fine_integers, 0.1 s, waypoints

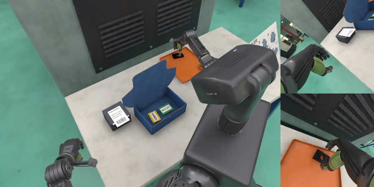R 472 -725 51, 1 0 -100, 70 -71 1, 61, tips 15 9 125, 24 85 125, 7 85 125, -10 40 67, -21 39 59. L 498 218 183, 12 -13 -98, -63 75 -18, 32, tips 15 -23 124, 21 -70 125, 4 -70 125, -12 -71 122, -27 -73 109. Base. Camera 58 364 989, 37 -52 -77, -85 -52 -6
47177,-72503,5146,28984,11888,139,6112,1486,878,12458,2359,8486,12538,672,8495,12536,-988,4015,6655,-2109,3934,5944,49785,21823,18317,-10454,28769,-2568,3234,1487,-2286,12406,2086,-7036,12547,438,-7003,12488,-1221,-7053,12158,-2712,-7271,10868,0,0,0

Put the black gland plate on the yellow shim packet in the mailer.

46908,-72695,4856,28952,11947,138,5387,1486,1329,12458,2359,8136,12538,672,8141,12536,-998,4012,6598,-2077,3937,5943,49811,21866,18304,-10245,28812,-2596,3270,1490,-2278,12385,2083,-7031,12549,441,-6997,12492,-1215,-7000,12148,-2714,-7273,10866,38,-36,-1
